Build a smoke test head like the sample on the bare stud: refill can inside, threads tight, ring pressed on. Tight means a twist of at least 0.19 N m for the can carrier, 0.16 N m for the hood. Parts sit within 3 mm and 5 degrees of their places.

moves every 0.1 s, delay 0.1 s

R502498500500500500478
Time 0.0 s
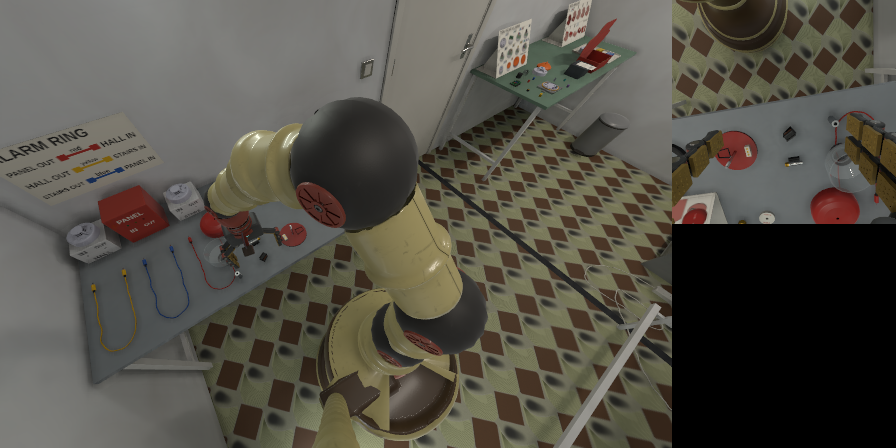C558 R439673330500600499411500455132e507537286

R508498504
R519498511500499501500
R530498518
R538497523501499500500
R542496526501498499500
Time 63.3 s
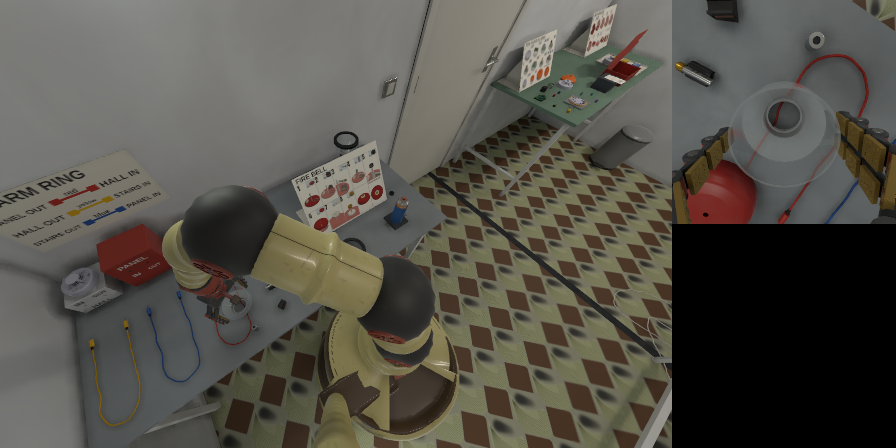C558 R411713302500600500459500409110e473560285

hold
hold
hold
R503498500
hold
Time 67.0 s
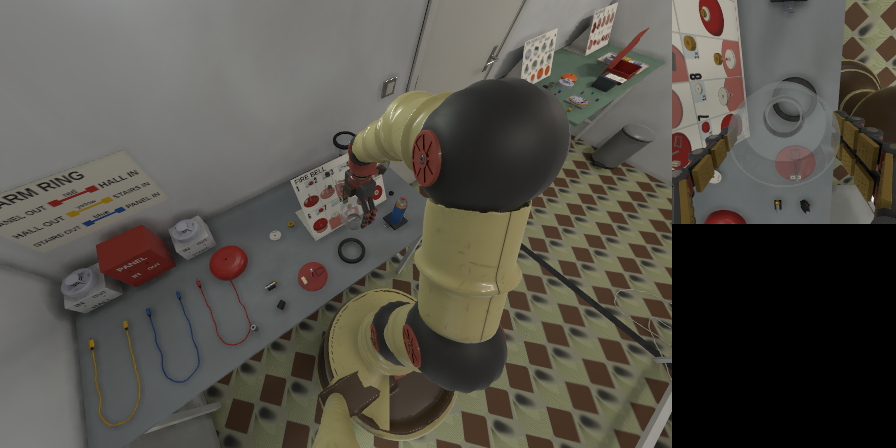C558 R522668369499600500559501419108e533534288

R546492528501489499500
R547492528500489499500
R547493528500489499500
R546494528501489498500
R546495528501489498500
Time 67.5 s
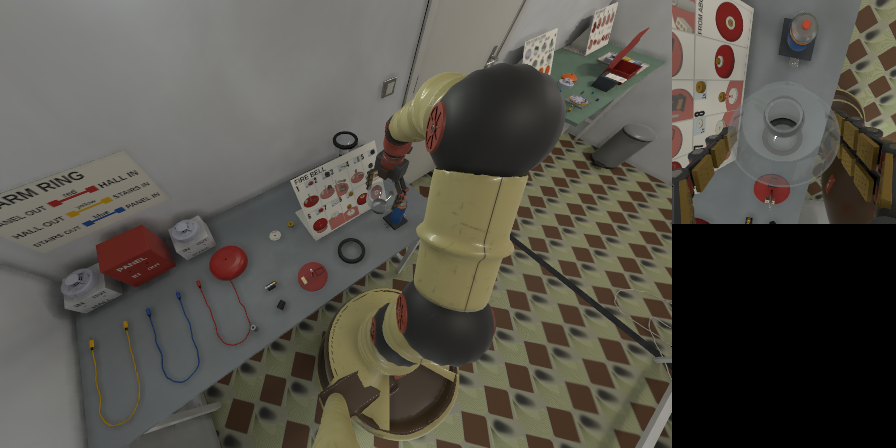C558 R546664384498600500575501434108e539536298

R546497527501489499500
R544499526500489499500
R540502524501490499500
R530506518501492499500
R519509511501495499500
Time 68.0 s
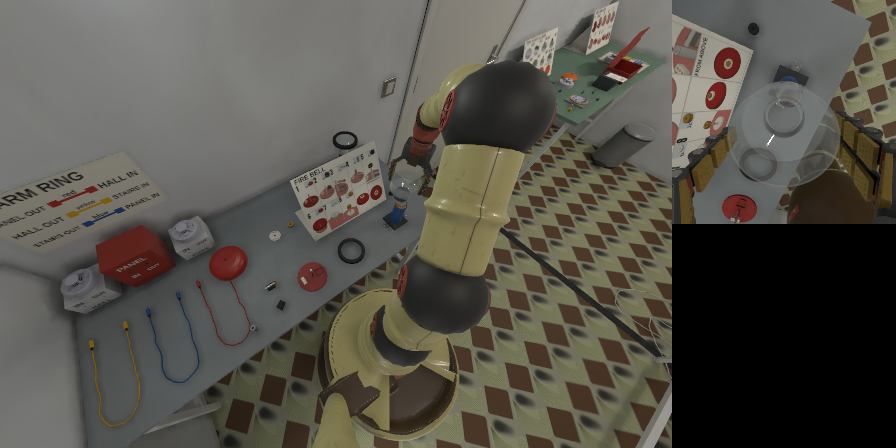C558 R569665398499600500587501450108e547541310

R508506504501497498500
R502501500
hold
hold
hold
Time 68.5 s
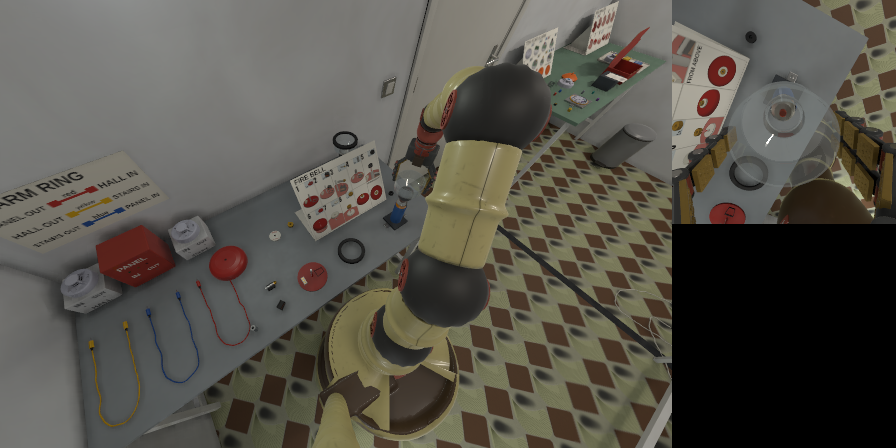C558 R573667400500600500589500454108e549543314

hold
R499498499
hold
hold
hold
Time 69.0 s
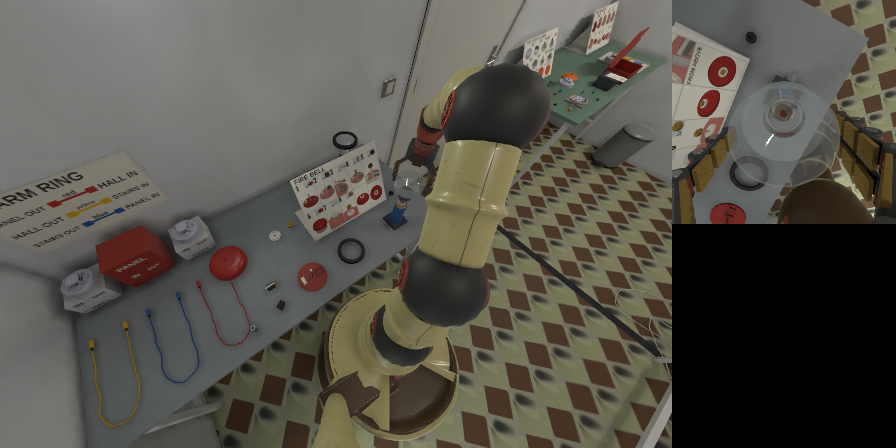C558 R572667400500600500589500454108e549543314

R499499499
hold
R498502497
R497508495
R497515495
R498519497
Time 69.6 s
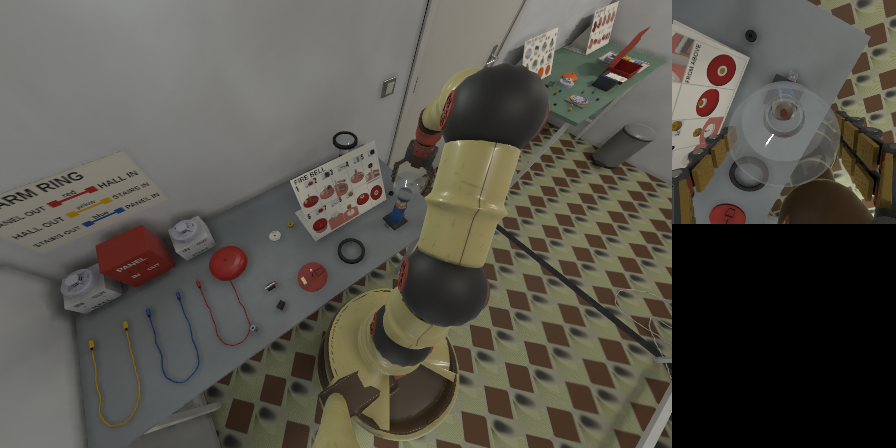C558 R572670400500600500589500454108e549543315

R499520498
R499518498
R500513499
R500508498
R500505498
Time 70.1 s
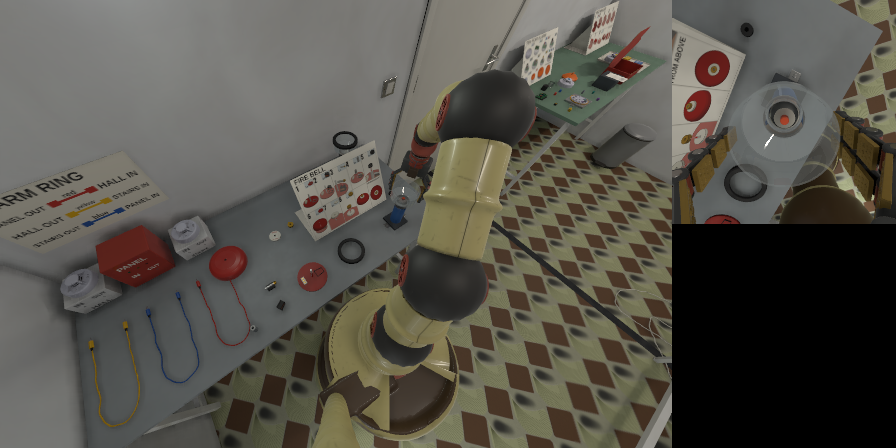C558 R571680399500600500589500454108e550547319

R499504498
R499502498
R499502498
hold
hold
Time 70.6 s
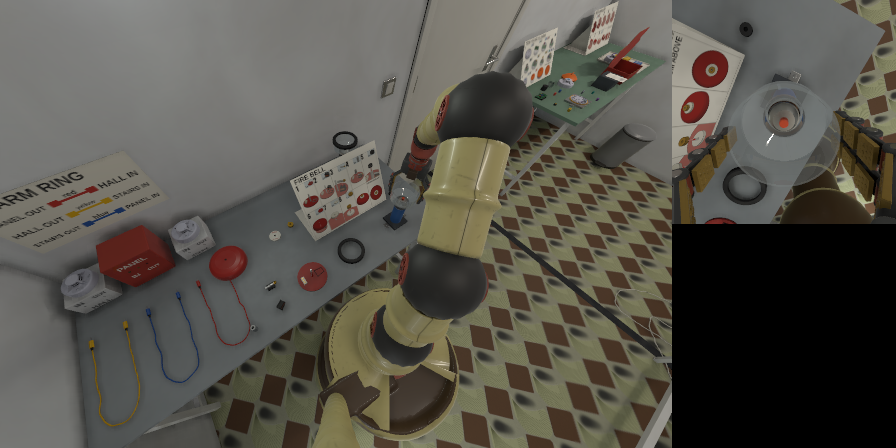C558 R572682400500600500589500454108e551548320

R499502498500525500500
R499502498500550500500
R499502498500559500500
R498501497501559500500
R498501497500558500500
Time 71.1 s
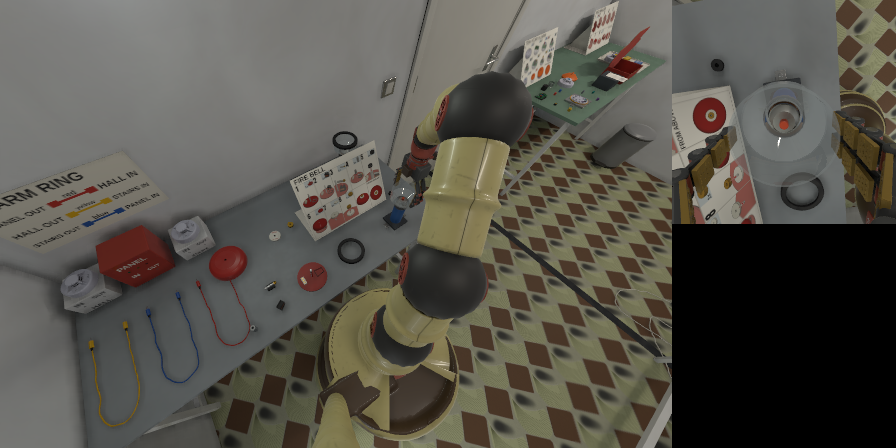C558 R572682400500600500537500407108e551548320

R498501497501558500500
R498501497501559501500
R498501497501559501500
R498501497501559501500
R498501497501559500500
